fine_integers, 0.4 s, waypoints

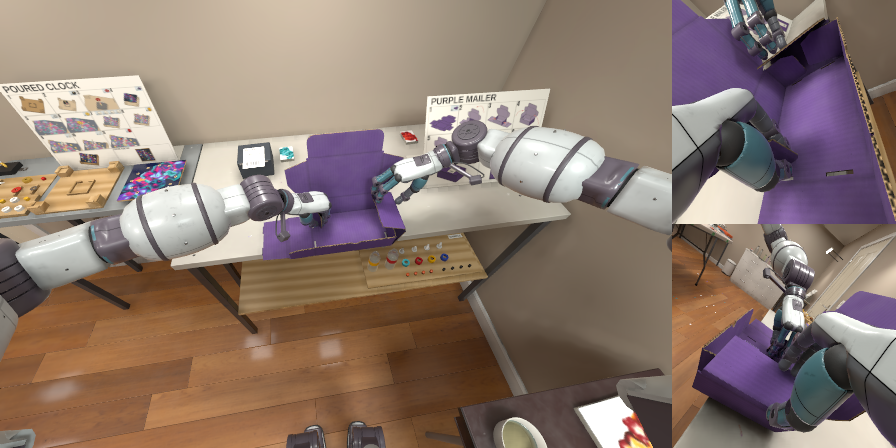R 649 -203 952, 2 38 -93, -10 92 37, 51, tips 21 22 154, 30 93 155, 6 94 154. L 633 17 874, 20 -6 -98, -46 87 -15, 0, tips 19 -49 152, 29 -67 155, 6 -68 155. Base. Head -4 53. Camera 137 -6 1511, 60 -4 -80, -7 -100 0
64861,-20333,95244,-1388,30407,5914,5132,2142,2189,15360,2980,9335,15517,569,9387,15433,63252,1689,87408,-7271,28704,-1620,0,1923,-4946,15183,2914,-6689,15508,613,-6757,15498,0,0,0,-706,9210

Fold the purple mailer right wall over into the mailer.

64789,-18523,92644,-1410,30034,7938,4740,2145,2464,15315,2981,9045,15425,575,9373,15405,63209,1828,86265,-7314,28693,-1510,0,2312,-6081,14831,2919,-5575,15088,644,-6144,15222,1,6,1,-859,9185
